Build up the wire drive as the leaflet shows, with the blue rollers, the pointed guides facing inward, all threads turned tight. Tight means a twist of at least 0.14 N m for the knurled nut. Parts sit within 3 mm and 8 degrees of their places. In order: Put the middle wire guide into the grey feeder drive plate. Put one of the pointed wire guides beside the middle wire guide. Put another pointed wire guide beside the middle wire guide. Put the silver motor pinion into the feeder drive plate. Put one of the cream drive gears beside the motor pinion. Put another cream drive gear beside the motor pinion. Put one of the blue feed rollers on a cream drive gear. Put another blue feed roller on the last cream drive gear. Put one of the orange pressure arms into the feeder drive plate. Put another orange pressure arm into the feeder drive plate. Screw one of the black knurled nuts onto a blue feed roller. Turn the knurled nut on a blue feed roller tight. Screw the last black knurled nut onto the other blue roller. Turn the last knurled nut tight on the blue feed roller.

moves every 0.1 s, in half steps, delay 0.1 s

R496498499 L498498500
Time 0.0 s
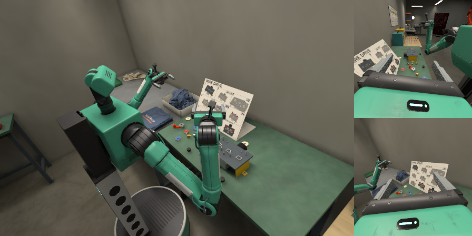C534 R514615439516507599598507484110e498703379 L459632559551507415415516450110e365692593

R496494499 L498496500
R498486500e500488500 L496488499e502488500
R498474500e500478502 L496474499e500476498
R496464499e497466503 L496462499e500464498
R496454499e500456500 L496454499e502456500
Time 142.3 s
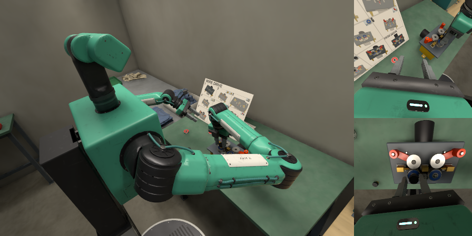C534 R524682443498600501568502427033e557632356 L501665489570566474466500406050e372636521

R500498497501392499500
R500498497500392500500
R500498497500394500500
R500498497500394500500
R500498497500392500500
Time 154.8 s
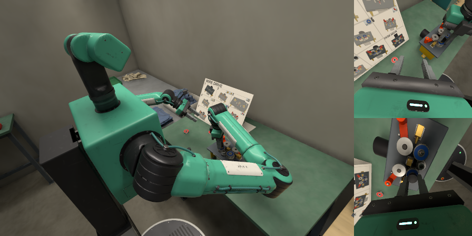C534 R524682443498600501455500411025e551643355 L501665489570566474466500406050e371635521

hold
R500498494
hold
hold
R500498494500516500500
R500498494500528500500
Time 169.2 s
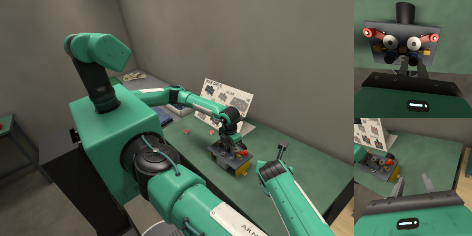C534 R564659381531567567590501457050e534594256 L534682429499600500537500407024e472625499

L500498500500614497500
L499498499499614499500
L499498499499614499500
L500498497497614497500
L498498496499612499500
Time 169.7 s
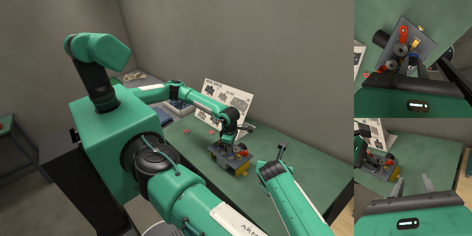C534 R564659381531567567590501457050e534594256 L534682429499600500440500420024e474618500

L497498497499614499500
L497498497499614499500
L497498497499614499500
L497498497499614499500
L497498497499614499500
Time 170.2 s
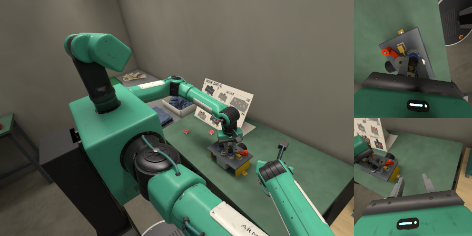C534 R564659381531567567590501457050e534594256 L534682429500600500401500510024e476612500

L497498497499614499500
L496498499499614499500
L496498499499614499500
L496498499499612499500
R496498502 L496498499499612499500
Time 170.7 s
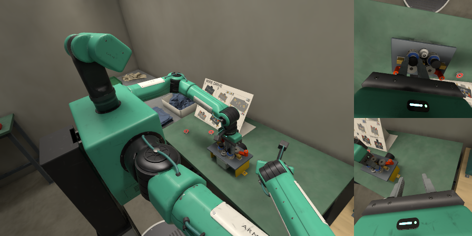C534 R565659381531567567590501457050e534594256 L534682429500600500457500590024e477607500

L496498499499614499500
L497498500499610499500
L497498500499586499500
L497498500500558500500
L497498500500530500500
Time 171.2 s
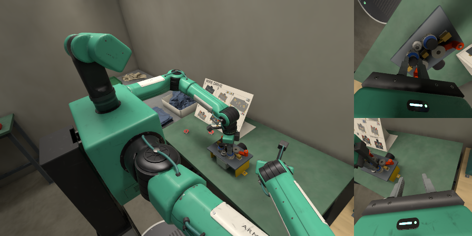C534 R564659381531567567590501457050e534594256 L534682429500600500539500592024e478603500

L497498500497510500510
L496498502499502501509
L496498502500500500500
hold
L497498500500494500500
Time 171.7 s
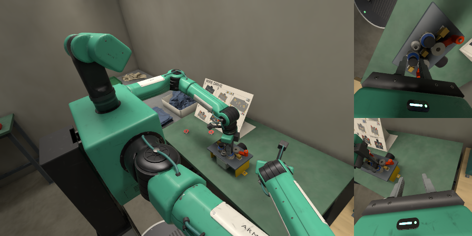C534 R564659381531567567590501457050e534594256 L534682429500600499551501586033e478603500

L497498500500472500500
L499498499500444500500
L499498499500418500500
L499498499500400500500
L499498501500392500500
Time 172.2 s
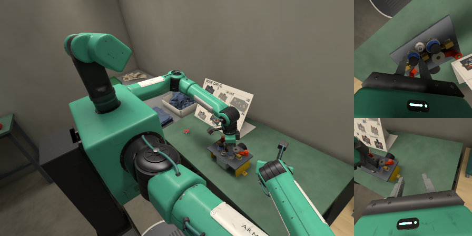C534 R564659381531567567590501457050e534594256 L534682429500600500508500600033e478604500

L497498503500392500500
L496498502500392500500
L497500500500392500500
L497498500500392500500
L497498500500392500500
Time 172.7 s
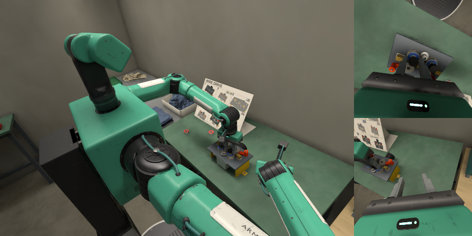C534 R564659381531567567590501457050e534594256 L534682429500600500422500562033e477608500

L497498500499392499500
L497500500499392499500
L496498502499392501500
L496500502499392501500
L499498501500392500500
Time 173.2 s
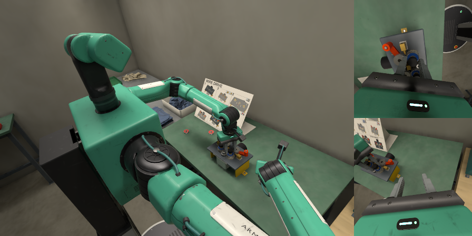C534 R564659381531567567590501457050e534594256 L534682429499600499405499470033e475613500

L497498500500392500500
L497498500500392500500
L496498502500392500500
L497500500500392500500
L497498500500392500500
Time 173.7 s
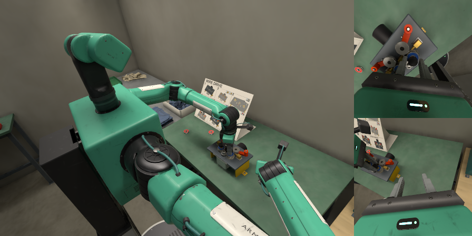C534 R564659381531567567590501457050e534594256 L534682429500600499462499407033e473619500

L497498500500392503500
L497498500500392500500
L497500500500392500500
L496500502500392500500
L496498502500392500500
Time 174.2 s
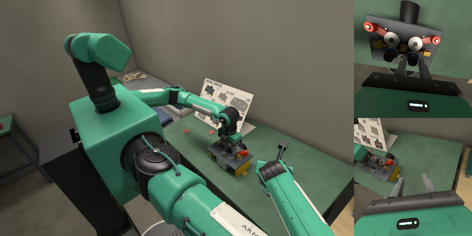C534 R564659381531567567590501457050e534594256 L534682429500600499564499423033e471626499

L497498500500396500500
L497500500501418501500
L497498500500446500500
L497498500500472500500
hold
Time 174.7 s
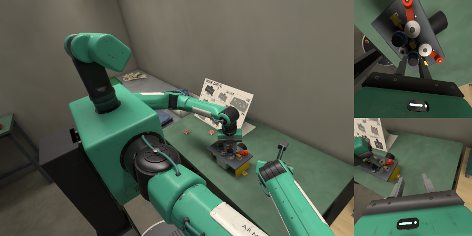C534 R564659381531567567590501457050e534594256 L534682429500600500598500481033e470632497

hold
hold
L497498500500500500481
hold
hold
hold
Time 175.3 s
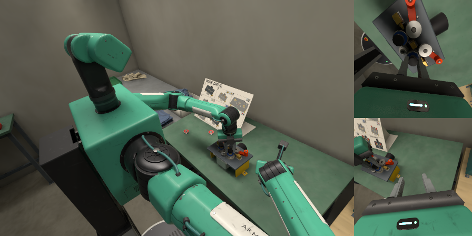C534 R564659381531567567590501457050e534594256 L534682429500600500599500486024e470632496

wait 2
L497498500500528500500
L497498500500560500500
L497498500499586499500
L497498500499600499500
L497498500499606499500
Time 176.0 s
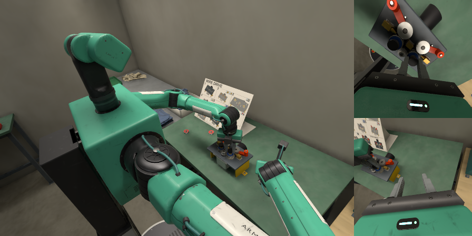C534 R564659381531567567590501457050e534594256 L534682429500600500591500459024e471629497

L497498500499608499500
L497498500499610499500
L497498500499610499500
L497498500499608499500
L497498500499608499500
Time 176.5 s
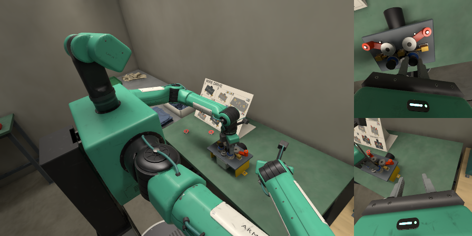C534 R564659381531567567590501457050e534594256 L534682429499600500508500400024e473622499

L497498500499608499500
L497498500499610499500
L497498500499610499500
L497498500499610499500
L497498500499608499500
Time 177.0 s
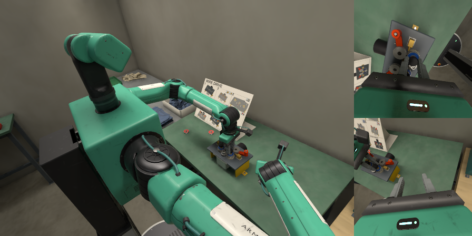C534 R564659381531567567590501457050e534594256 L534682429499600500422500438024e475615500

L497498500499608499500
L497498500499608499500
L499498499499610499500
L499498499499610499500
L499498499499608499500
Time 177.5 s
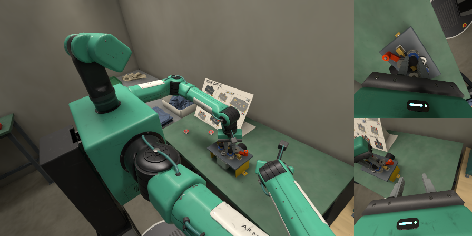C534 R564659381531567567590501457050e534594256 L534682429499600500402500521024e476610500

L499498499499608499500
L499498499499610499500
L499498499499610499500
L499498499499608499500
L499498499499608499500
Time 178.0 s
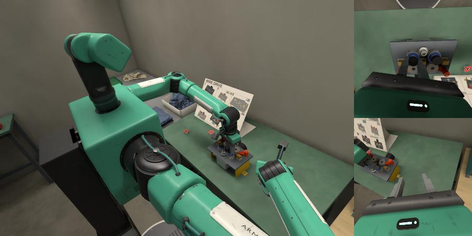C534 R564659381531567567590501457050e534594256 L534682429499600500473500596024e477606500

L499498499499604499500
L499498499499584499500
L499498499499556499500
L499498499499528499500
L499498499499510499510
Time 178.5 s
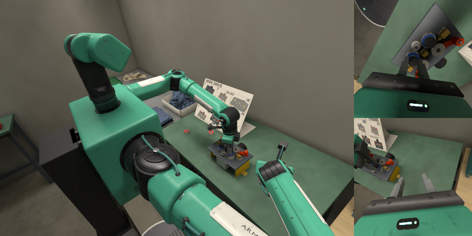C534 R564659381531567567590501457050e534594256 L534682429499600500547500588024e478603500

L499498499499502499509
hold
L496498502
L496498502500494500500
L496498502500472500500
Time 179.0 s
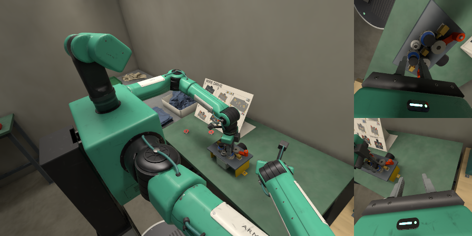C534 R564659381531567567590501457050e534594256 L534682429500600500554500584033e478603500

L497498500500444500500
L497498500500418500500
L497498500499402501500
L497498503499394501500
L497498503500392500500
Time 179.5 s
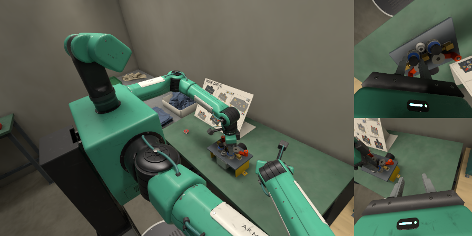C534 R564659381531567567590501457050e534594256 L534682429499600500502500600033e478605500

L497498500500394500500
L497500500500394500500
L497500500500392500500
L497498500500392500500
L496498502500392500500
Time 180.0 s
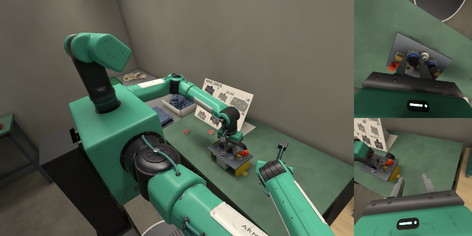C534 R564659381531567567590501457050e534594256 L534682429499600500419500558033e476609500

L496498502500392500500
L497498500500392500500
L497500500500394500500
L499498501500394500500
L496498502500392500500
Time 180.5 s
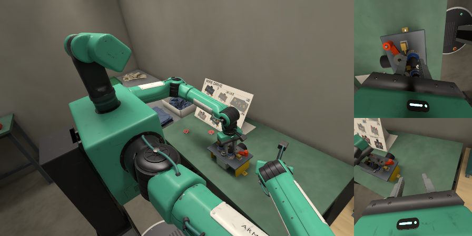C534 R564659381531567567590501457050e534594256 L534682429500600500406499466033e475614500

L497498500500392500500
L497498500500394500500
L497500500500394500500
L497500500500392500500
L496498502500392500500
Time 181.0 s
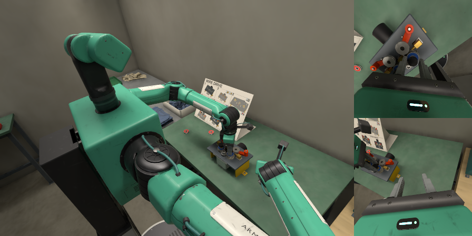C534 R564659381531567567590501457050e534594256 L534682429500600499465499406033e473620500

L497498500500392500500
L497498500500394500500
L497500500500394500500
L496498502500392500500e495522493
L497498500499396501500
